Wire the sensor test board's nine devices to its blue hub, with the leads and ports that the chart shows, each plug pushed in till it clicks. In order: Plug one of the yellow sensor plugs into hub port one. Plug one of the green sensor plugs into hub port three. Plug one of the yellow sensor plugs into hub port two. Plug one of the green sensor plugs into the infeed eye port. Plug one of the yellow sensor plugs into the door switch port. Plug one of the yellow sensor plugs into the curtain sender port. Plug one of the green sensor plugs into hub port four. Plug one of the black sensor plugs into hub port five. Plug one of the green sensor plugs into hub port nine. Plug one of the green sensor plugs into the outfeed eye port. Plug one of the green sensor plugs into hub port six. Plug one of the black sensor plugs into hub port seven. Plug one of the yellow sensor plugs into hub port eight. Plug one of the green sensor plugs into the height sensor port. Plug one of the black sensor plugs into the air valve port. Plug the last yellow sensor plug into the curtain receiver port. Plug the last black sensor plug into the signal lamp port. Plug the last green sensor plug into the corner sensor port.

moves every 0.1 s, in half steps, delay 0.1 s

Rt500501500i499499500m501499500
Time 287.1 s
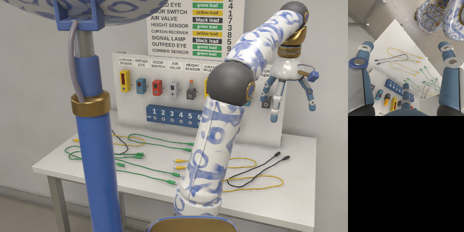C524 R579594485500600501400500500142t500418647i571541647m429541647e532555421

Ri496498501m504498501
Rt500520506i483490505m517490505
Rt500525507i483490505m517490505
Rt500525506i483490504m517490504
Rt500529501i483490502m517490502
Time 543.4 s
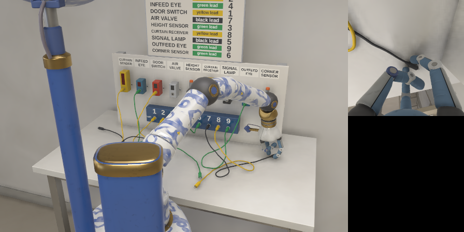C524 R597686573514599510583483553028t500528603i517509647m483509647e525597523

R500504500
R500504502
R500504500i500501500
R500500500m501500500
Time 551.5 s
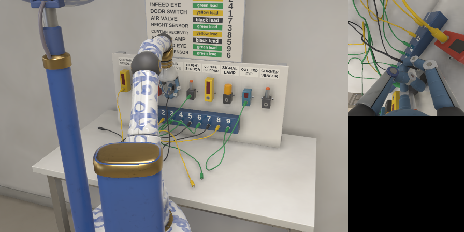C524 R492635615506598517534482592013t500528600i507498641m492498641e479575523

R503498505502500500500
hold
R501498504504500499500
R503498507513500494500
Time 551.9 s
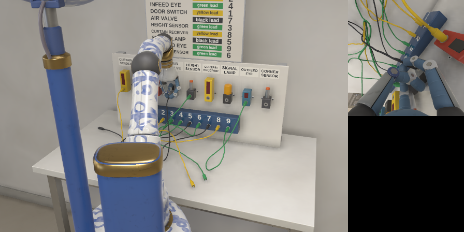C524 R492635615506598518534481592013t500528600i507497641m492497641e479575523

R504496509522500492500
R504494511520500494500
R505494515t500500501i486505494m514504494
R507496518
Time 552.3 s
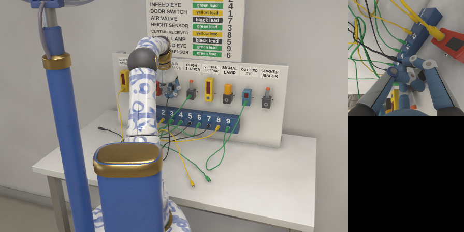C524 R493635616510595528533470590015t500528600i508495640m492495640e477570518

R507498518
hold
hold
hold
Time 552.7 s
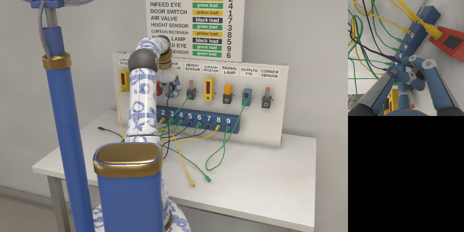C524 R493635618510595528533470590016t500528601i508494640m492493640e477571519

hold
R499498496
R497498485
R497498485
hold
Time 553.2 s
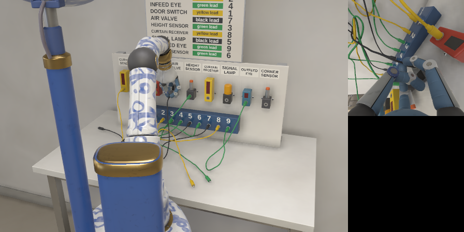C524 R493635616510595529533469589013t500528600i508498641m492498641e477570517

R498498498
hold
Rt500500502i505504500m494504500
Ri507504500m493504500
Rt500500499i507504499m493504499
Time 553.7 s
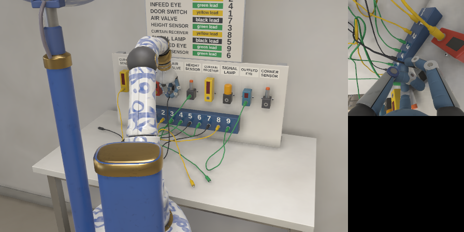C524 R493635616510595529533469589013t500528601i508501642m492501642e477569516

Ri509505501m491505501
Ri506505503m494505503
Ri503504504m498504504
Ri499502503m501502503
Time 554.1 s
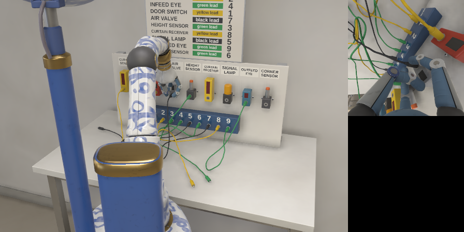C524 R492635615510595529533469589027t500528600i517507642m483507642e477569516

Ri498501502m502501502
Rt500500501
Rt500500502
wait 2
R499494496t500500501
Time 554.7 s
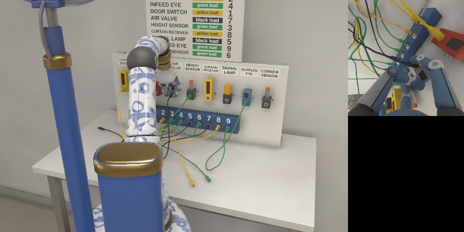C524 R492635615510595529533469589028t500528602i516509646m483509646e477569516

R498488489
R496482477500506500500
R499480463498514500500
R504482446498528502500
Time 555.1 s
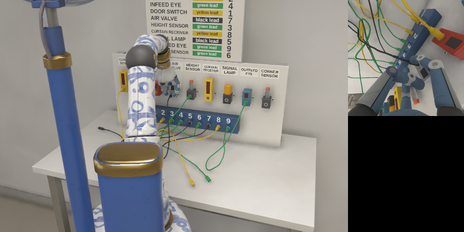C524 R492633613511595529534469589028t500528603i516509646m483509646e476567514

R511488431496542501500
R518500418495556503500
R523510411493568503500
R528518406493574505500
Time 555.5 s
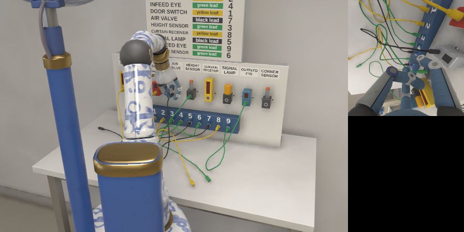C524 R494631597518596522563472573028t500528603i516509646m483509646e474561504

R531526402493574505500
R531532398495574505500
R532538396495574505500
R533548398497576506500
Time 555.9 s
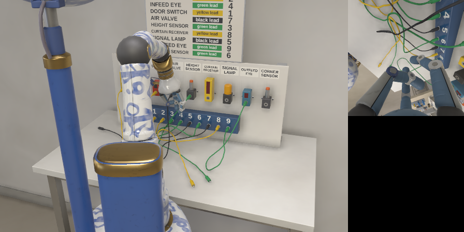C524 R501637576521597508592477531028t500528603i516509646m483509646e474556494

R535556399497576506500
R533562402497574506500
R532566406499574506500
R529572412501574506500
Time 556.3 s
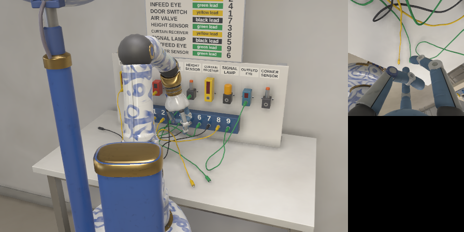C524 R507649555518598497596482479028t500528603i516509646m483509646e477553486

R528572418501574506500
R527574424501572506500
R524572429503572505500
R521564441504564503500
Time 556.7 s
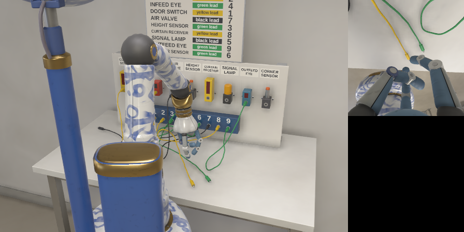C524 R513665538509599490573487433028t500528603i516509646m483509646e479553484

R517554452504554503500
R512538468502538500500
R506522479502524500500
R502510488502512500500
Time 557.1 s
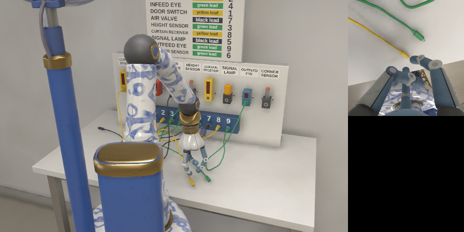C524 R516675529505599490545489411028t500528603i516509646m483509646e480554488

hold
hold
hold
hold
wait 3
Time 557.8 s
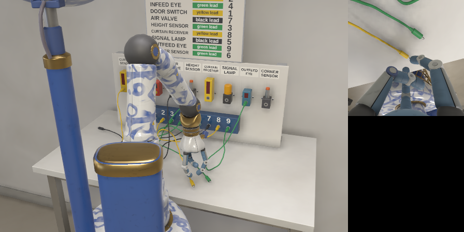C524 R516676528504599491542490410028t500528603i516509646m483509646e480554488

R496510509500502500500e490508522
R492522519500504500500
R487536528500504500500
R487542526500504500500
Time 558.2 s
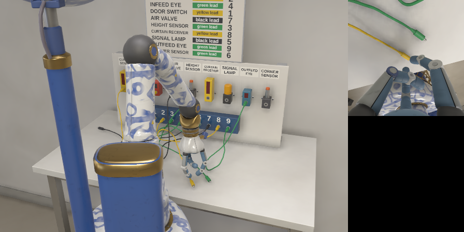C524 R515678529504599490541490409028t500528603i516509646m483509646e479555492

R493536517
R497524506
R500510500
hold
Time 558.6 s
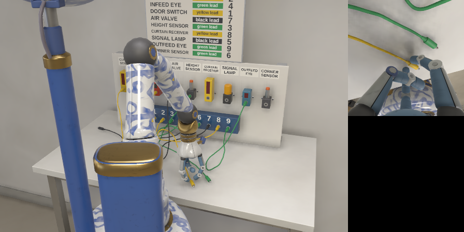C524 R514685533504599490539489409028t500528603i516509646m483509646e477559501

R500500500
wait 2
R500502500
hold
R500504500
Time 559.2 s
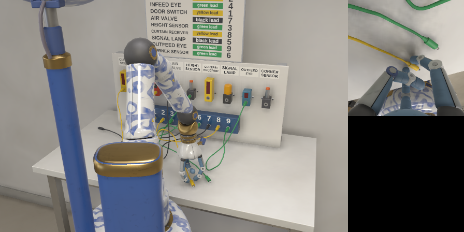C524 R514686533504599490539490409028t500528603i516509646m483509646e478559502

R500504500
R500504500
R500504500
R500506500i500501501
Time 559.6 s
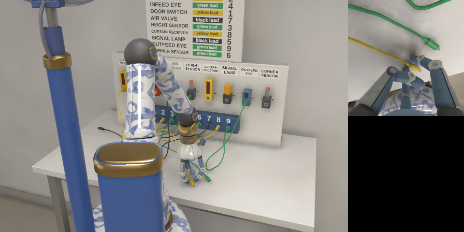C524 R514687533504599490539490409028t500528603i516509646m483509646e478560502

R500500500i501501502m500501501
Ri501502503
Ri502502503
Ri503502502
Ri504503502
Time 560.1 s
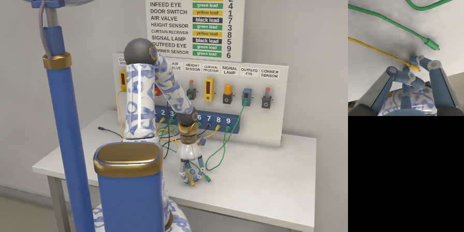C524 R514686533504599491539490409028t500528603i515509647m483510647e478560502

Ri505504501m500499500
R500502498i506504501
R500500498500502500500i506504500
hold
R498500498
Ri498498500
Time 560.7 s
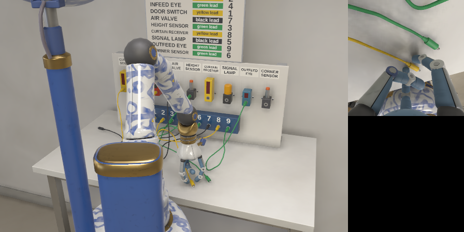C524 R514687533504599491538490408031t500528603i520512647m483509647e477560502

Ri494496499
Ri493495499
Ri498498500m511494497
Ri489493496m515492492
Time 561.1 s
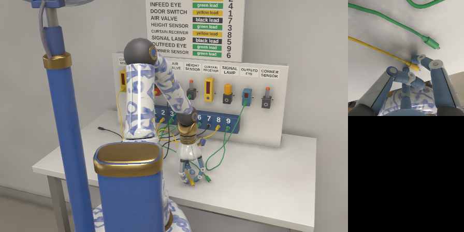C524 R513687533504599490538490408028t500528603i517510647m483509647e477560502

Ri485492492m515492492
Ri485492492m514492491
Ri485493491m514493490
Ri485495490m515496490
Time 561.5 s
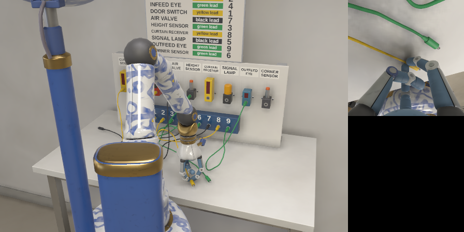C524 R513687533504599490538490408014t500528603i509503643m493501642e477560502

Ri484497490
hold
Rt500500498i485499492
Rt500499497
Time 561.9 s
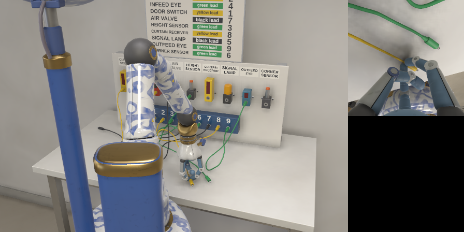C524 R513687533504599490538490408013t500528603i508501642m493498641e477560502

hold
hold
hold
R500490500
R500480500500498500500
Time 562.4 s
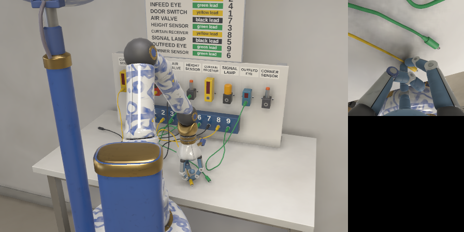C524 R513687533504599490538490408012t500527600i508502642m493498641e477560502

R502470500500492500500
R502464502498486500500
R499460506500472500500
R499460508500456500500
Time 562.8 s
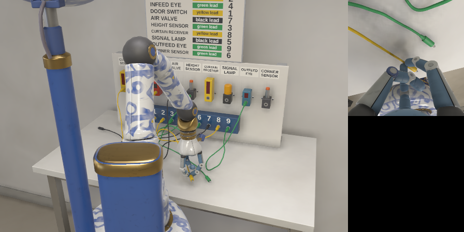C524 R514681533505599491543489410012t500527600i507502642m493498641e477557497

R502466513500442502500
R503470519500434502500
R503466525500432502500
R504460531502430502500
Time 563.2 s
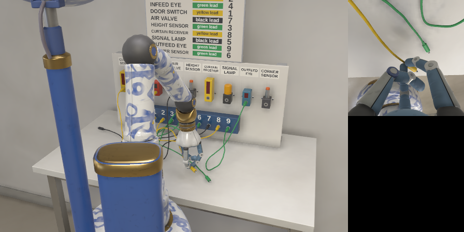C524 R514673536507599493574490434012t500527600i507502642m493498641e479555490

R507454538502430502500
R510450547500430500500
R510444555500430500500
R510440563500430502500
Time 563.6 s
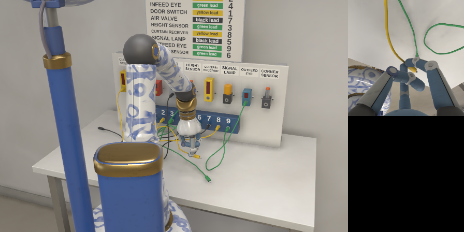C524 R515664544509600498597491478012t500527600i507503642m493498641e480553486

R513436570500430502500
R516436576500430502500
R515436580500430502500
R515438582502430502500
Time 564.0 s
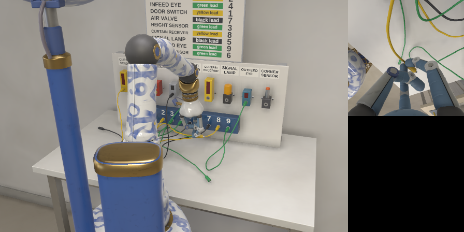C524 R518651558508600502595491529012t500527600i507503642m493498641e481555490

R517442585502430502500
R517448583500430502500
R515456580500430502500
R516464576500430500500
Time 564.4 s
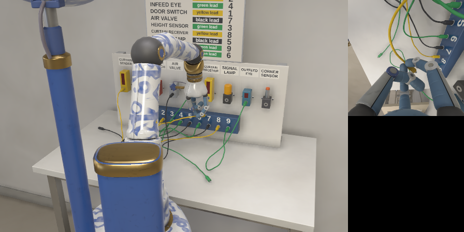C524 R521638575505600505569493572012t500527600i507503642m493498641e484559500

R515476572502438500500
R514490566502446502500
R514502556500460502500
R512510545500474500500
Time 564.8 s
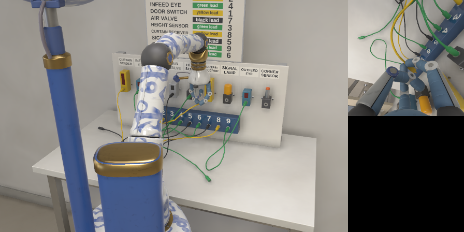C524 R524633590502600506531494595012t500527600i507503642m493498641e489566512

R508514532
R506512520502496500500
hold
R502502502
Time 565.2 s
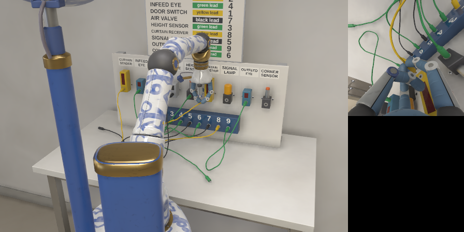C524 R526635597501600506519494598012t500527600i507503642m493498641e493572519

hold
hold
hold
hold
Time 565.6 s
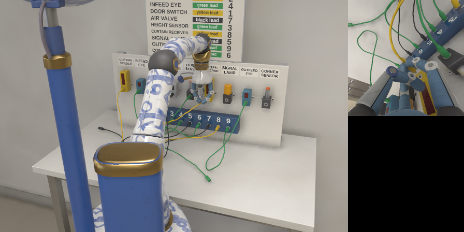C524 R527635598501600506519494598012t500527600i507503642m493498641e493573519

hold
hold
R507498503500490500500
R515494509500480498500
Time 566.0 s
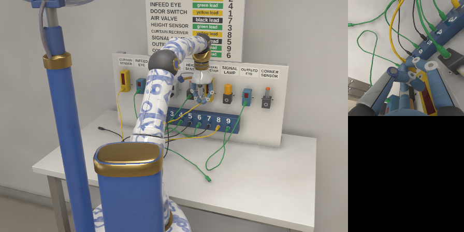C524 R527635598501600506519493598012t500527600i507503642m493498641e493573519

R517494509500478498500
R515496509502482500500
R509500506
R507504507
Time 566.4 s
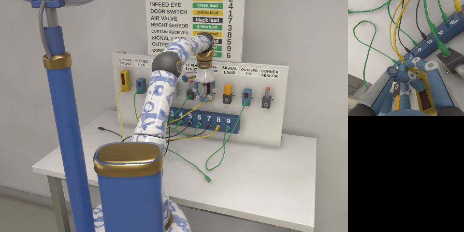C524 R530634600500600507504493600012t500527600i507503642m493498641e496575521

R505506507
R507506507
R505502507504502499500
R505498507508504500500
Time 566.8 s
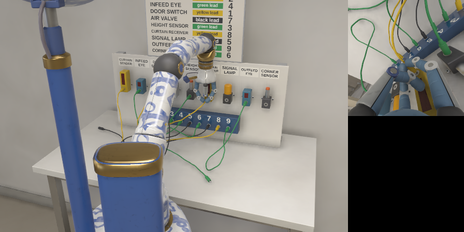C524 R531635601500600507504493600012t500527600i507502641m493496641e497576522

R503496507516506499500
R503496507521508498500
R503498505514506499500
hold
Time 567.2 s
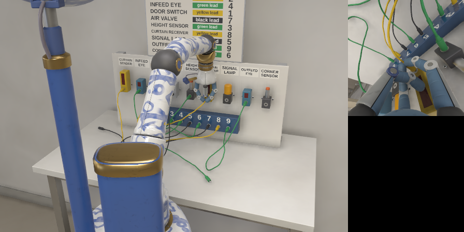C524 R531635602502598518508482598013t500527600i507500641m494494640e495572518

R503500505
hold
R503498505504502499500
R505500507514506499500
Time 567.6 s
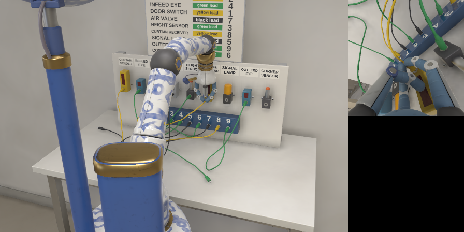C524 R531635602502598519509481598013t500527600i508499641m494494640e495571517

R504498509525510497500
R506498511521508498500
R507498516t500500499
R509500518i485504494m513506494
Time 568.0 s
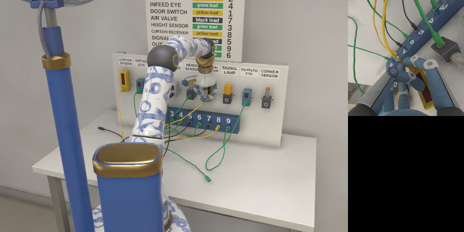C524 R531635603504595530513470594015t500527600i509496640m494491639e493567512

R507498518m513507495
Rt500500501
Ri485507495
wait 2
R501500496
